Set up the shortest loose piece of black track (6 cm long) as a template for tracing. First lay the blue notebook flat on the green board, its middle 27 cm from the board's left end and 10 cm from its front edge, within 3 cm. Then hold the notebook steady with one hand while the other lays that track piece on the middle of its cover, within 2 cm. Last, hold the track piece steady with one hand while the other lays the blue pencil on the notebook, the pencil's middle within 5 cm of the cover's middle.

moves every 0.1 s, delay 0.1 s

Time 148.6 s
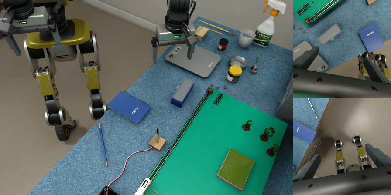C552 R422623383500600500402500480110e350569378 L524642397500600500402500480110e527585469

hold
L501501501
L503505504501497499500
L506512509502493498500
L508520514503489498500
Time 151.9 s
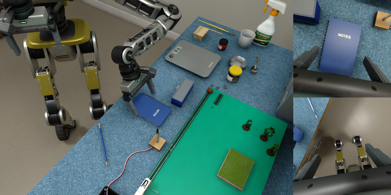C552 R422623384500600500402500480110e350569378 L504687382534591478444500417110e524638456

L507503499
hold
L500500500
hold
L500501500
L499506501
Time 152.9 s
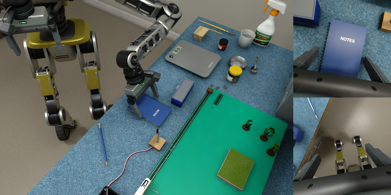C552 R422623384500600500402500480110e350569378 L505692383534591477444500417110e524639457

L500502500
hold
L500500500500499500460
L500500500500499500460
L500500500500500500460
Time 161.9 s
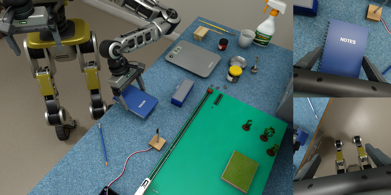C552 R422623384500600500402500480110e350569378 L492685384534591478444500417099e521640449

L495526505
L498517502
L499508500
hold
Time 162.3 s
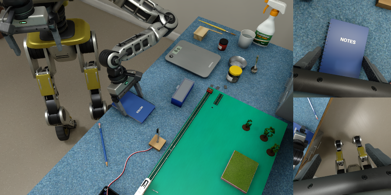C552 R422623384500600500402500480110e350569378 L490693385534591477444500417099e520643451

L500500500
hold
R501502500500500499491 L500500500500500500511
R508510501500502496500
R516519501500505492484 L501498500
R523529501499507488500 L502489500
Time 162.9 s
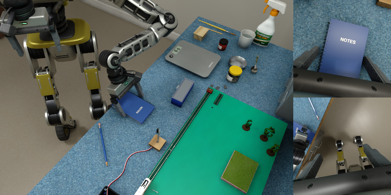C552 R425626384504600500402504482087e351572377 L490693385534591477444500417110e520643451

R528535502498508485485 L503476500
R531537502498508483500 L507463500e508483497
R532537502499508483484 L513457500501500501497
R531538502499509483500 L526461499
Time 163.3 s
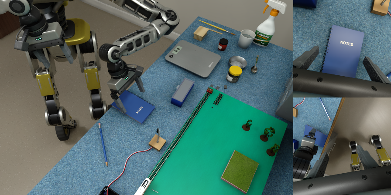C552 R435639385523597497403523492070e352577374 L492684385534591477444500417110e522639450

R531538502499509483484 L539470499501500501496
R531537502498509483500 L548482499501500501500
R531537501498509483484 L552492499501500501495
R530537501499508482500 L554498499501500501500
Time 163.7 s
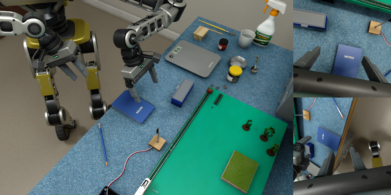C552 R450657386548587490413549506024e359589371 L510670385532592479444500417098e529625460

R530536501499508482486 L554500499500500501496
R530536502499509483500 L554500499500500501500
R530535501499509484494 L554500499501500501496
R528535498498507487500 L554500498
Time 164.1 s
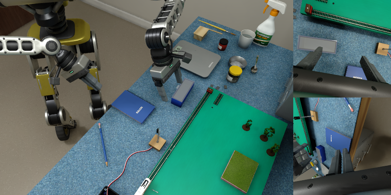C552 R463673387567573483429569515000e364613370 L533670385530593480444500417090e530617468

R525534496498505491500 L553500499500500500495
R520530495 L554501499500500500500
R515524495500501498500e512517508 L553504499501500501500
R508517496e508509505 L548509499
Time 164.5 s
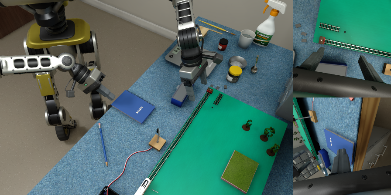C552 R473685386573565478438576518000e368627374 L554670385529594480444500417085e530616468

R503511498e503507503 L542513499
R500506499e501505502 L530514499
Re500502501 L519513499
R500504500500500501500 L509509499
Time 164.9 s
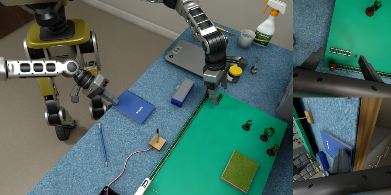C552 R475690385574564478439577518000e370630375 L573675385528594481444500417085e529622462

hold
hold
L498505500500499500497
L497510500
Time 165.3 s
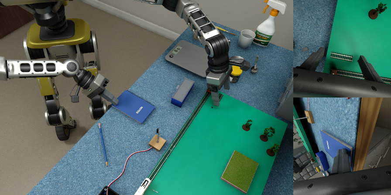C552 R475690385574564478439577518000e370629375 L574677385529594481444500417085e529622462

L498512500
L499509500
L500505500
hold
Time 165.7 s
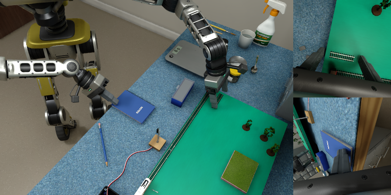C552 R475690385574564478439577518000e370629375 L574681385529594481445500417085e529623462

L500501500500500500497
hold
L500501499501500500497
hold
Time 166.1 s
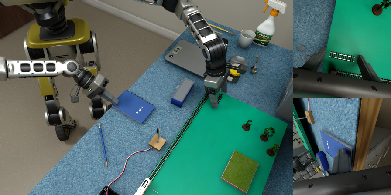C552 R475690385574564478439577518000e370629375 L574681386529594481445500417076e529623462

L500501499500500501497
hold
L501501500500500500497
hold
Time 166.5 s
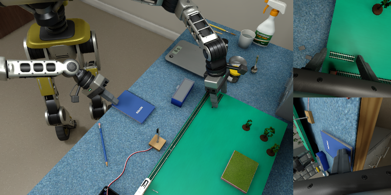C552 R475690385574564478439577518000e370629375 L573681385528594481445500417070e529623461

L501501500500500500497
hold
L501501500500500500497
hold
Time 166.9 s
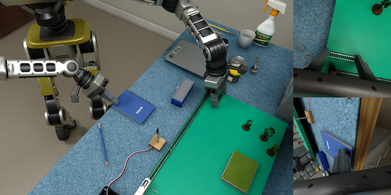C552 R475690385574564478439577518000e370629375 L573681385528594481445500417064e529623461

L500501499500500500497
hold
L500501499500500500497
hold
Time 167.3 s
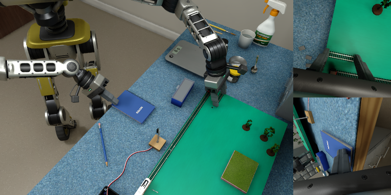C552 R475690385574564478439577518000e370629375 L573681385528594481445500417062e529623461

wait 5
L501502500
hold
hold
L496492499500504500500
L490481499500508500500
L482476500500512500500
L474479500500515500500
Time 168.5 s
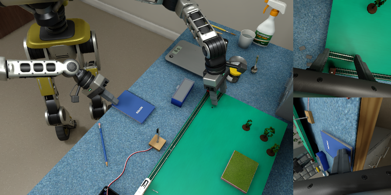C552 R475690385574564478439577518000e370629375 L570676385527594479438500421062e530620465

L473487499500517500500
L475494499500517501500
L477498499500518501500
L477498499500519500500
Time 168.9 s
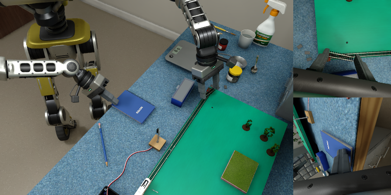C552 R475690385574564478439577518000e370629375 L560671385522594473423500437062e530615469

L475499499500519500500
L472500499500519501500
L471501500501518501500
L471501500500518500500
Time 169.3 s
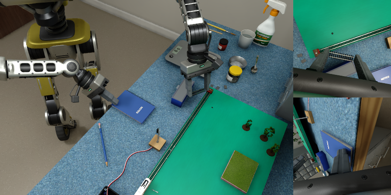C552 R475690385574564478439577518000e370629375 L547670384512594468406500465062e530610473

L470500500500519500500
L470500500500519500500
L470501499500519500500
L470501500500519501500
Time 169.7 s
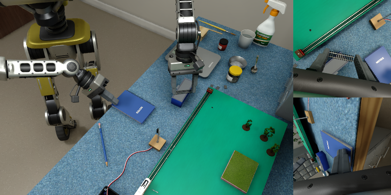C552 R475690385574564478439577518000e370629375 L534670384503594466400501492062e530608474

L469501500500519501500
L470500500500518500500
L470500500500518500500
L471501501500519500500
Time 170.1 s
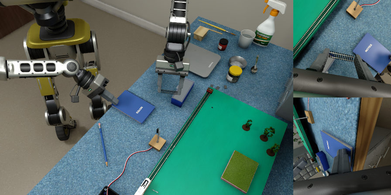C552 R475690385574564478439577518000e370629375 L521670384494594466402501520062e530609473

L472503501501519500500
L474504500501519501500
L476505500500519501500
L476507501500518500500
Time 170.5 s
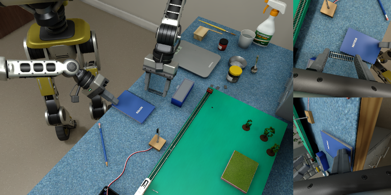C552 R475690385574564478439577518000e370629375 L510671384485594470410500544062e530613471

L474512502500518500500
L472517502500518500500e498514488
L473523501500518500500
L477526501500518500500
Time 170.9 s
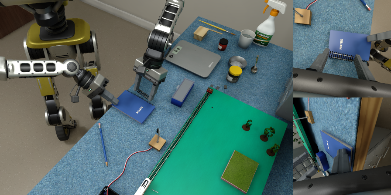C552 R475690385574564478439577518000e370629375 L497677384476594475428500570062e530620466

L480527502500517500500
L484525501500516500500
L490521501500510500500
L497516500
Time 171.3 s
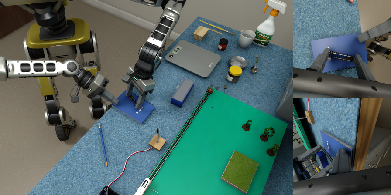C552 R475690385574564478439577518000e370629375 L489688385471594482448500585062e528628462

L499508500
L500503500
hold
hold
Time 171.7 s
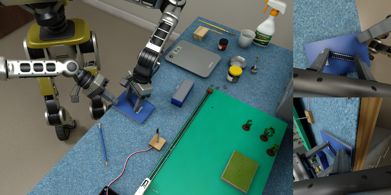C552 R475690385574564478439577518000e370629375 L488691385471594482449500586062e528629462

L500500500500500500500
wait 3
L501501499500500500510
hold
hold
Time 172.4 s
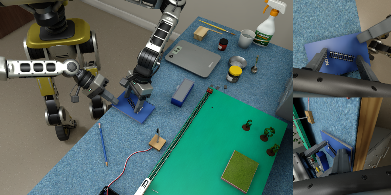C552 R475690385574564478439577518000e370629375 L488691385471594482449500586072e528629462

hold
L500496500500498500500
L500486499500495500500
L500475498500490500500
L499469496500485500500
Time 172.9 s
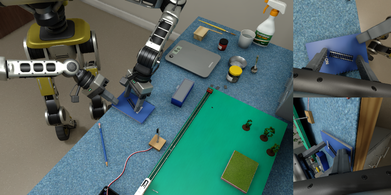C552 R475690385574564478439577518000e370629375 L488687384472594481444500583072e528626463

L498470492500482500496
L494476487500481501500
L490484481500481501493
L486492475500481500500
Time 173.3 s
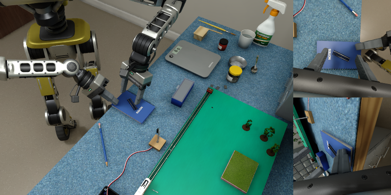C552 R475690385574564478439577518000e370629375 L487676381477594475426500568068e528625461

L483498471500480500493
L482500469500480500500
L482500468500481500493
L482500469500481500500
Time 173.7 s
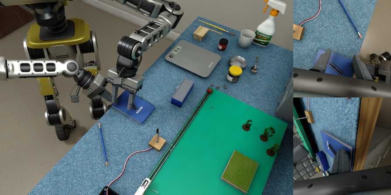C552 R475690385574564478439577518000e370629375 L479673367486594469408500540046e522637444

L482501469500481500493
L483502470500481500500
L484505471499480500496
L485510474499480500500
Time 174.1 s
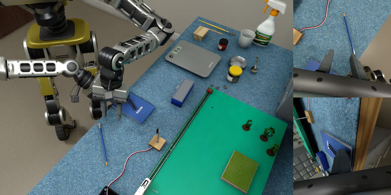C552 R475690385574564478439577518000e370629375 L472674354496594466401500512036e512642429

L487518478500481500500
L490526482500481500500
L492530485500482500500
L494526489500486500500
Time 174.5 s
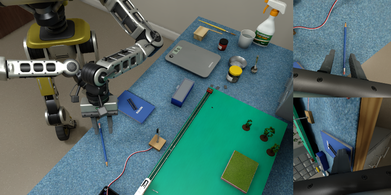C552 R475690385574564478439577518000e370629375 L467681346505594466401500486036e504646422

L496518493499491500500
L498509497499496500500
hold
hold
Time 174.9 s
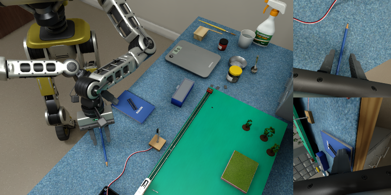C552 R475690385574564478439577518000e370629375 L465689342510594467404500471036e499650420

hold
hold
L501500500
L501499500
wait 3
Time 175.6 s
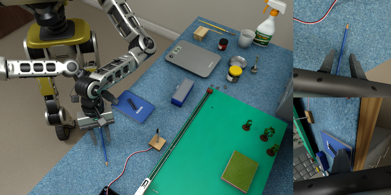C552 R475690385574564478439577518000e370629375 L465689342510594467404500472036e499649420

L502506498500500500496
L502512496
L501513497500500500496
L501510498
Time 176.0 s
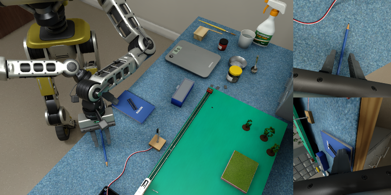C552 R475690385574564478439577518000e370629375 L466692341510594467404500472030e498650420

L501506500
L500503500
hold
L500500500500500500496
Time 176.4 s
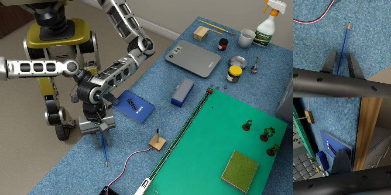C552 R475690385574564478439577518000e370629375 L466694341510594467404500472030e498651421

hold
L501501499500500500496
L501501499
L500500500500500500496
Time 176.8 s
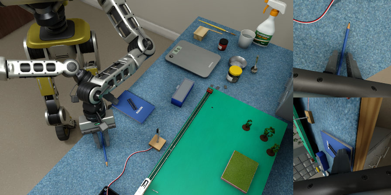C552 R475690385574564478439577518000e370629375 L466694341510594467404500472022e498651421

hold
L500501500500500500496
hold
L501501499500500500496
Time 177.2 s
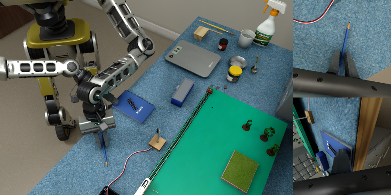C552 R475690385574564478439577518000e370629375 L466694341510594467404500472014e498651421

hold
L501500500500500500497
hold
hold
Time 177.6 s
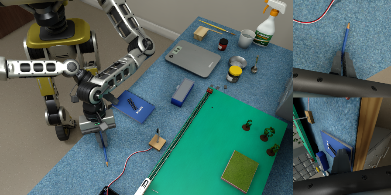C552 R475690385574564478439577518000e370629375 L466694341510594467404500472006e498651421

hold
L503491501501502500497
L508481502501504500500
L516474506500508501500e520485506
L523473510500512501506
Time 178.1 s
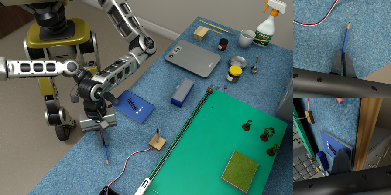C552 R475690385574564478439577518000e370629375 L468688342509594467403500476006e502647422

L526478516500515500500
R500502500 L526487521500516500500
R502495500 L527494526500516500500
R507487501 L527498529500517500500
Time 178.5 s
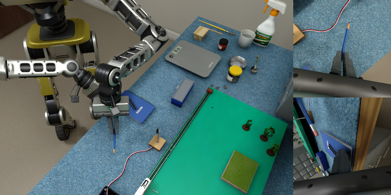C552 R475690385574564478439577518000e371629375 L479680350501594465400500498006e514642433

R521486504 L527500531501518500500
R532494507 L527501531501517500500
R531502507 L527501531500517500500
R522507505 L526501531500517500500
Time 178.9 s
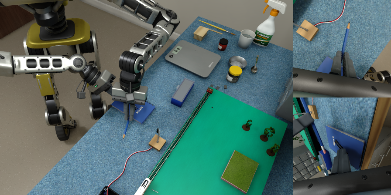C552 R485686388573564478438576519000e381627379 L491680364492594467403500524006e524634451

R511509502 L523503529500517500500
R504509500 L518507526501516500500
R500506500 L509514522501514500500
L501520519500511500500
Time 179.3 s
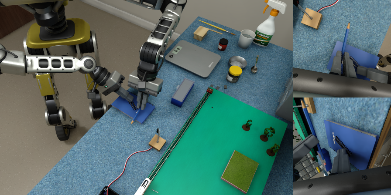C552 R489689389574564478439577518000e384629381 L500682376484594470412500547006e528626463

L498519512500507500500
L499513506500504500500
L500510501
L500509500
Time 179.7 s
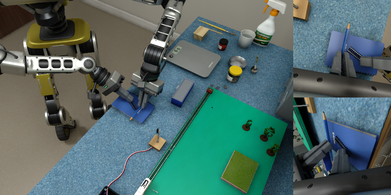C552 R489689389574564478439577518000e383630381 L499689381481594471417500556006e529625465

L500506500
L500502500
hold
hold
L500501500500500500511
